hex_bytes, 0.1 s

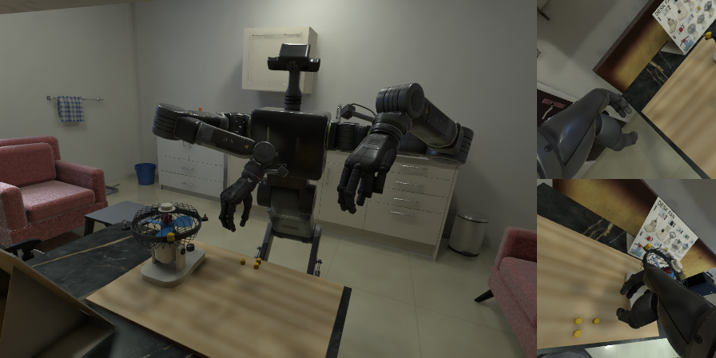R -70 359 748, -1 100 -1, -71 -1 -70, 26, tips 15 27 124, 24 67 125, 6 68 125, -10 40 66, -22 39 60. L 183 185 516, -1 100 0, 67 0 74, 36, tips 15 -21 125, 23 -72 125, 6 -72 126, -10 -40 66, -21 -39 59. Base. Camera 1267, 2 28 96, 100 -6 0

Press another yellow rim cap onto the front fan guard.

80579F8D98078057F6BAC800800800800800800800800800800800800800800800800800800800800800A03800800800800800800800800800800800800800800800800800800
